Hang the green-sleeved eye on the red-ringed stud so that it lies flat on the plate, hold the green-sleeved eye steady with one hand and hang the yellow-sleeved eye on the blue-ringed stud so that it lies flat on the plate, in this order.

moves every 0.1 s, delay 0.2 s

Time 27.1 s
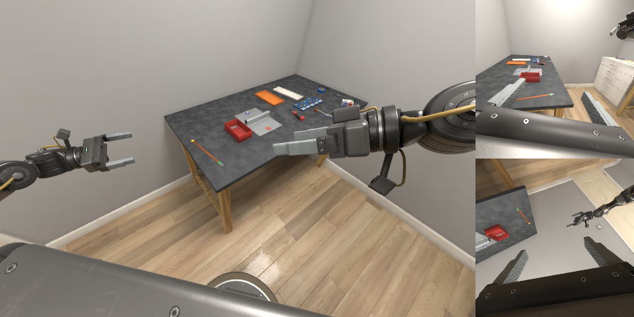C547 R528557314422550538442465426110e638547289 L411596352590509543542515410110e348576254

hold
B504500503
B514500510
B528500519
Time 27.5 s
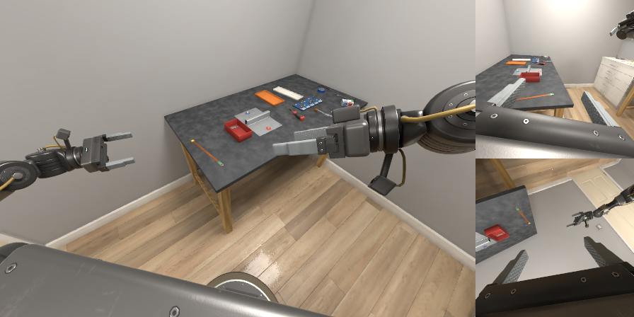C547 R528557314422550538442465426110e638547290 L411596352590509543542515410110e348576254

B542501528
L500503505 B552502536
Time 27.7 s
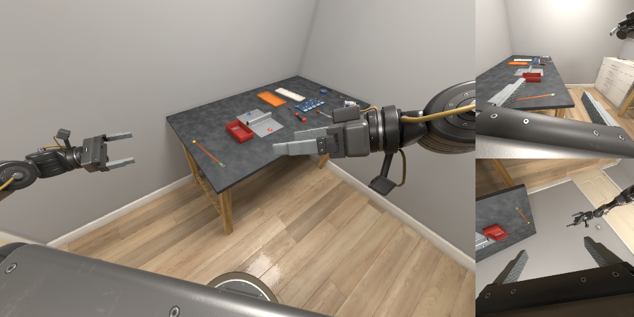C547 R528556314422549538442465426110e638547291 L411595352590508543542515410110e348576256

B557502540
B560502540
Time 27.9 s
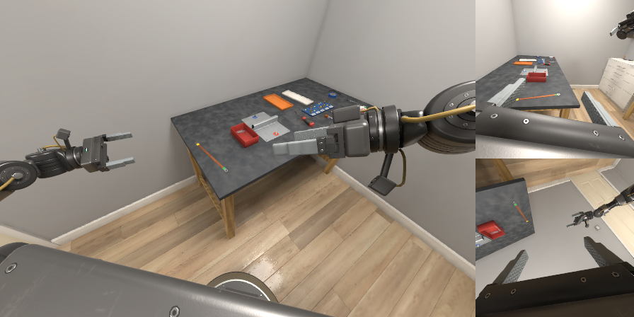C547 R528557314422549538442465426110e637547289 L411596352590509543542515410110e348576254

L499499498 B559502540
B554502538
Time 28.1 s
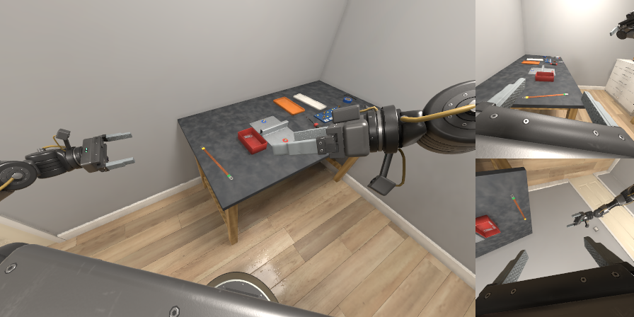C547 R528557314422550538442465426110e637547289 L411596351590509543542515410110e348576253

B546502532
B536501524
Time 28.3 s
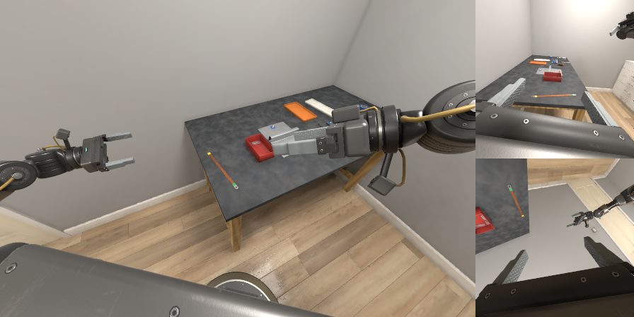C548 R527557313422550538442465426110e638547284 L411596351590509543542515410110e348576252

B522501513
L501498497
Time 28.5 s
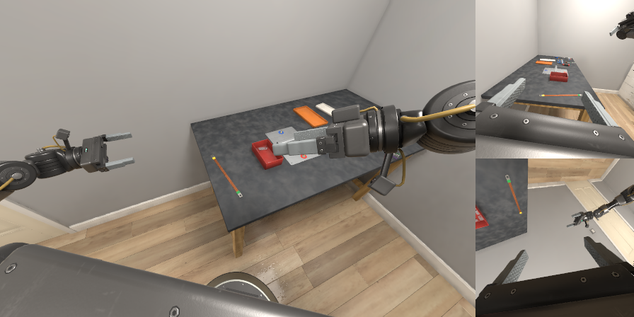C548 R527557313422550538442465426110e638547288 L411596351590509543542514410110e348576252

hold
hold
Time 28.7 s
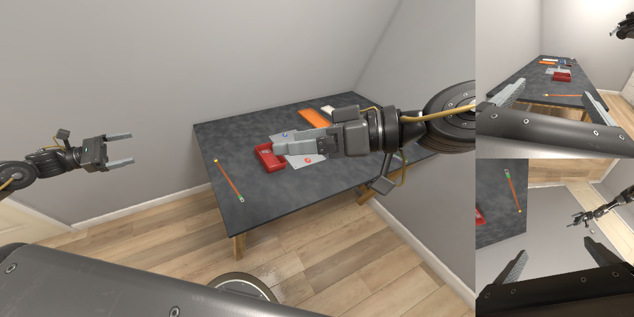C548 R528557313422550537442465426110e638547288 L411596351590509543542514410110e348576252

hold
hold
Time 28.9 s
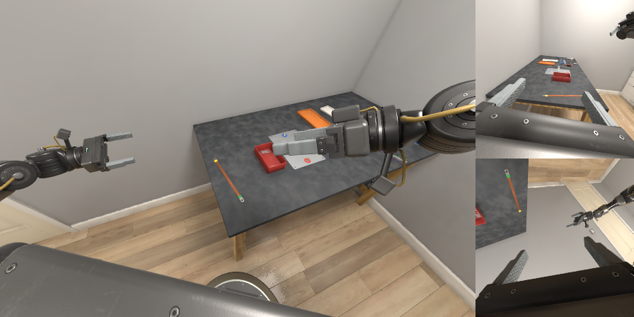C547 R528557314422549538442465426110e638547290 L411596352590509543542515410110e348576255

hold
L500499499
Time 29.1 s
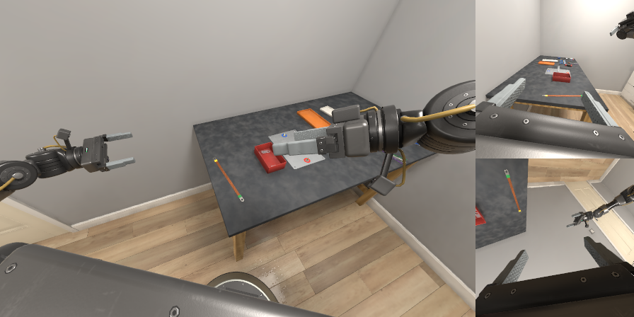C548 R528557314422550538442465426110e638547289 L411596352590509543542515410110e348576253

hold
hold
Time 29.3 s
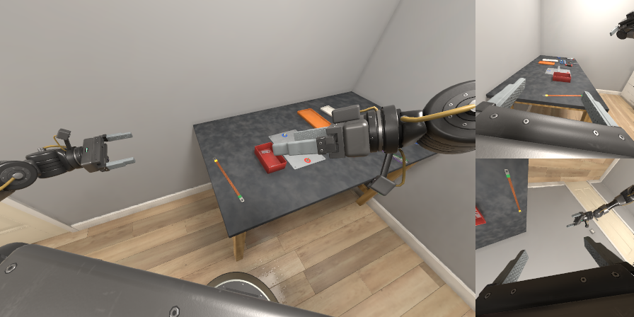C547 R528557314422550538442465426110e638547289 L411596352590509543542515410110e348576253

hold
R499500503498501501500 L501501501499500500500
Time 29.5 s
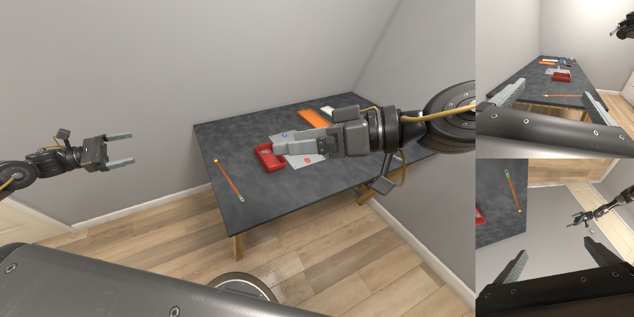C547 R528557314422550538442465426110e638547289 L411596352590509543542515410110e348576254

R499500505496502501500 L503501502498500499500
R498500509493504503500 L506501503496500499500
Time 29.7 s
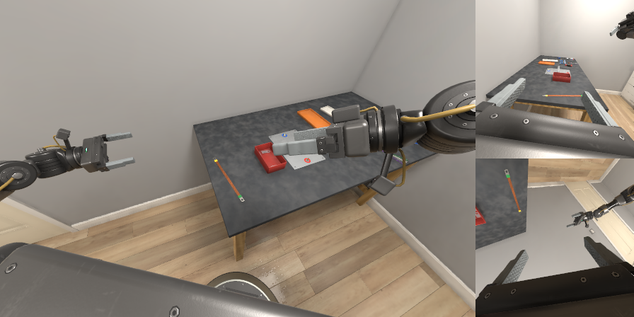C547 R527557314422550538442464427110e637547289 L411596352590509543542514410110e348576254

R497500513490506504500 L507503505494499498500
R496500516487508505500 L509504507492499498500
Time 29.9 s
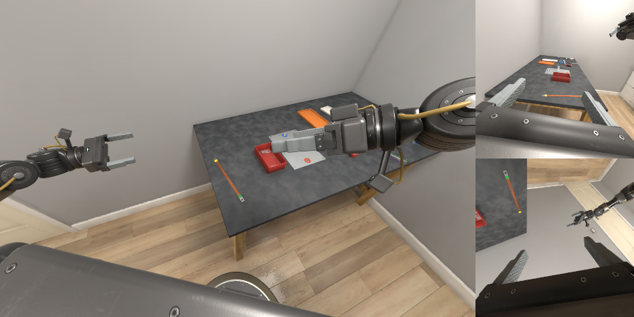C547 R527557316422550537441460430110e637547290 L412596352590509543542512410110e348576255

R496501518485509505500 L511505507491499498500
R496501519485510505500 L511504507491499498500
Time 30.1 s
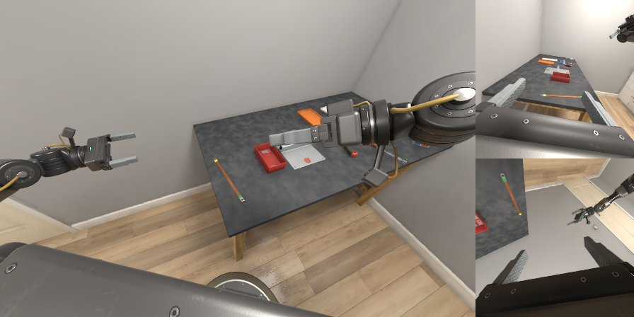C547 R526557320422551537438450439110e635548292 L415597354590510543543505410110e348576256

R496502518485510505500 L512504507491499498500
R496503518485510505500 L512504507490498498500
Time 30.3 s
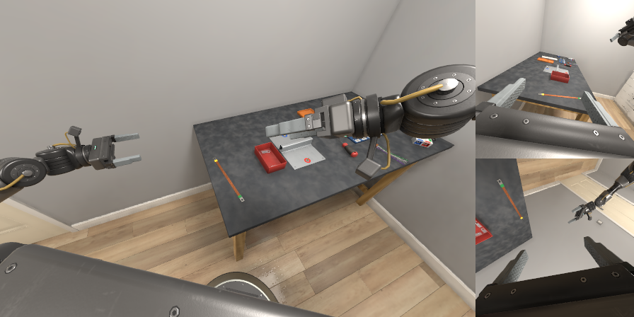C547 R525557323423552537437444447110e634548293 L416598355590511543543500410110e348575258

R496505518485510505500 L511505507490498498500
R496506517485510505500 L511505507490498498500
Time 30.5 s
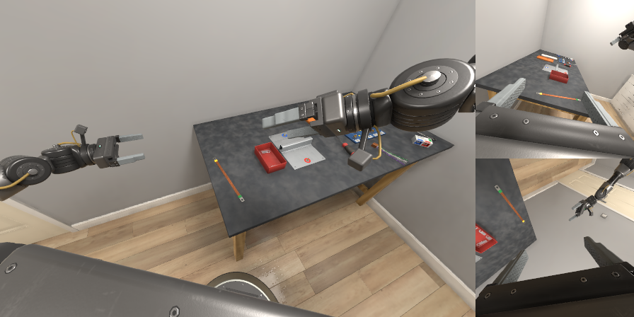C547 R524558326424553536435436458110e632548295 L419599357589513543544493410110e348574261

R495507516484510504500 L511505508490499498500
R495508516484510504500 L512505508490499498500
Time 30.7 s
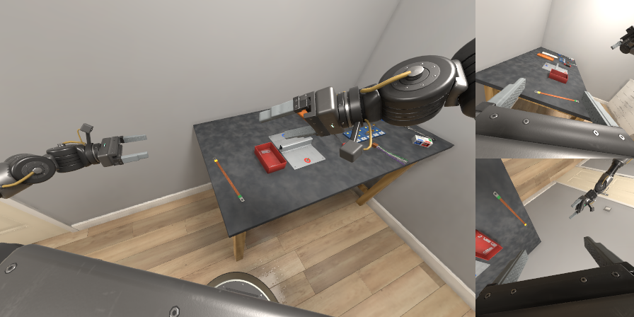C547 R524559330424555536435430470110e630549297 L421600358589515543545486412110e348573263

R495509516485511504500 L512505508490498498500
R495511515485511503500 L512506508490498498500
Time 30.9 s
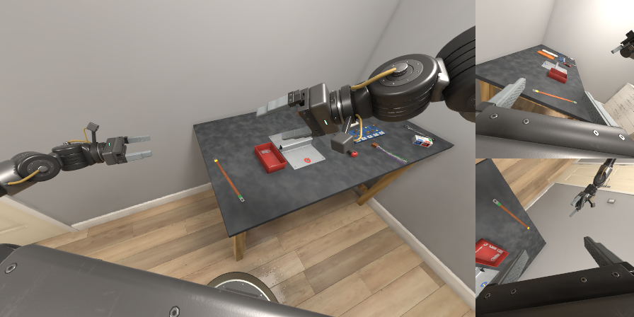C547 R522561333425557534436426483110e627549299 L424601360589516542545479413110e349572266

R494512513484511503500 L512506508490498499500
R494512512484510503500 L512506508490498499500
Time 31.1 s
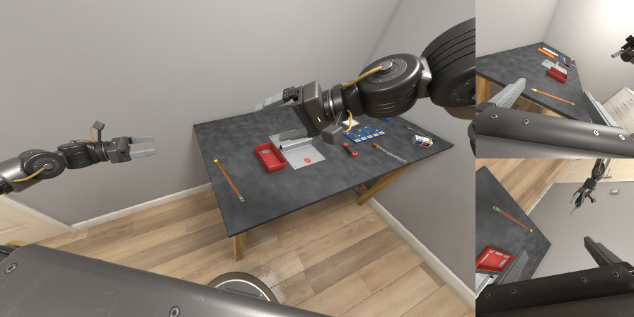C547 R521563336426559534437423496110e625549300 L426602361589518542546472416110e350574268

R494513511484510502500 L512506507490498499500
R494514510485511502500 L513506508489497499500
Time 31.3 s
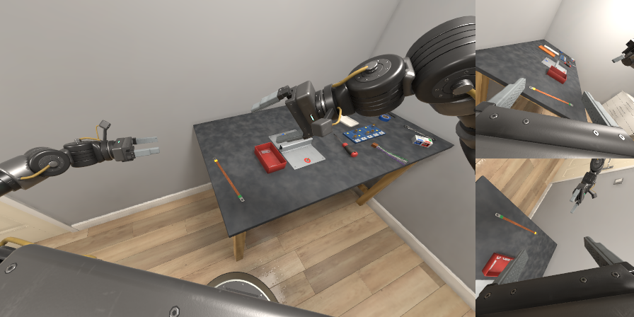C547 R520565339428561532438422510110e623550302 L429603363588520542547466418110e351577270

R493514510485511502500 L512506508489497499500
R493516509485511502500e490495505 L512507508490498500500
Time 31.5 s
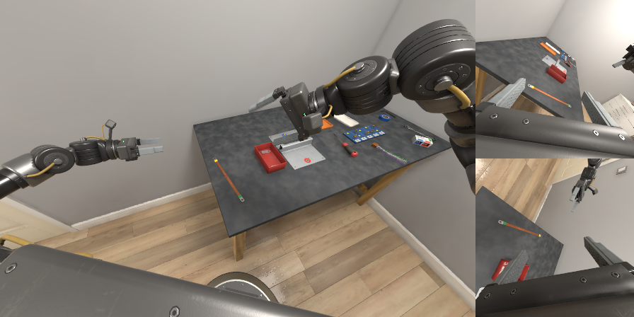C547 R519568341429564531441423523110e620550304 L431605365588523542548459422110e352579272

R493516508485511501500e492492505 L512507508490498500500
R494516506485511501500e490494505 L512506508489497500500
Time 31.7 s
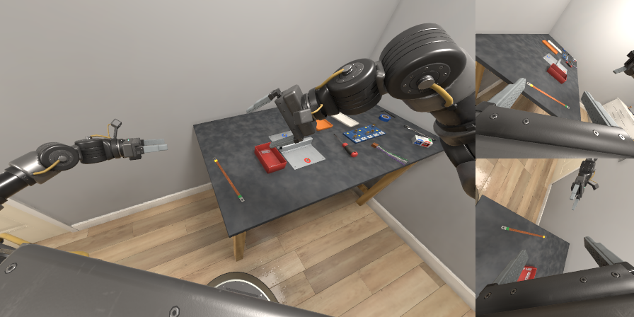C547 R517571343430566529444425536110e618550306 L434606366587525542549453426110e353582275

R493516505485511501500 L513506507489497500500
R493519504485512500500 L513508507489497500500
